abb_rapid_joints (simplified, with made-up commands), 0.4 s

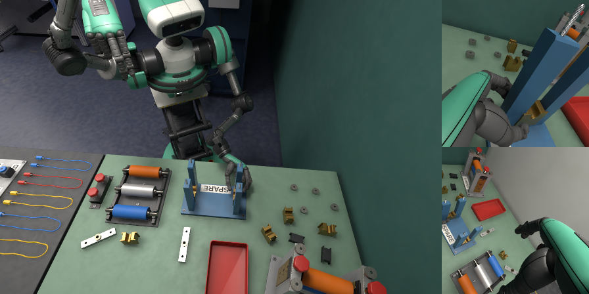R joints 143 40 -71 75 -90 115 -145, 443 -224 536, 0 0 -100, 100 0 0, 96, tips 15 -12 123, 23 106 124, 6 106 125, -10 40 66, -21 39 60. L joints 49 11 -51 90 -21 -75 134, 668 17 67, 76 -42 -50, -49 -87 -1, 37, tips 15 -21 124, 23 -73 125, 7 -73 125, -10 -41 63, -22 -39 58. Torso joints 231. Base. Camera 1024 -222 849, -57 27 -78, 41 91 1
T_ROB_R: MoveAbsJ [142.8,40.1,-70.7,74.6,-90.4,115.1,-144.6], v10, fine, tool0;
T_ROB_R: g_MoveTo 96.0;
T_ROB_R: Set_thumb [15.0,-12.3,123.0];
T_ROB_R: Set_index [23.2,105.5,124.3];
T_ROB_R: Set_middle [5.9,106.3,125.3];
T_ROB_R: Set_ring [-10.2,40.5,66.4];
T_ROB_R: Set_little [-21.4,39.2,59.9];
T_ROB_L: MoveAbsJ [48.5,11.2,-50.9,89.6,-20.6,-74.7,134.0], v10, fine, tool0;
T_ROB_L: g_MoveTo 37.4;
T_ROB_L: Set_thumb [14.8,-20.8,124.0];
T_ROB_L: Set_index [23.1,-73.2,125.3];
T_ROB_L: Set_middle [6.6,-73.1,125.1];
T_ROB_L: Set_ring [-10.0,-40.9,63.0];
T_ROB_L: Set_little [-21.6,-39.3,57.7];
Set_torso [231.1];
Set_base [0.0,0.0,0.0];

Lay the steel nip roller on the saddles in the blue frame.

T_ROB_R: Set_thumb [14.9,-12.0,123.1];
T_ROB_R: Set_index [23.3,105.6,124.3];
T_ROB_R: Set_middle [5.4,106.3,125.3];
T_ROB_R: Set_ring [-10.3,40.6,66.3];
T_ROB_R: Set_little [-20.8,39.2,60.0];
T_ROB_L: MoveAbsJ [46.1,17.5,-48.3,105.4,-17.2,-83.0,129.2], v200, fine, tool0;
T_ROB_L: g_MoveTo 37.1;
T_ROB_L: Set_thumb [14.6,-21.0,124.0];
T_ROB_L: Set_index [23.2,-73.1,125.3];
T_ROB_L: Set_middle [6.6,-73.0,125.1];
T_ROB_L: Set_ring [-10.0,-40.9,65.0];
T_ROB_L: Set_little [-20.9,-38.8,59.6];
Set_base [0.0,0.1,0.0];
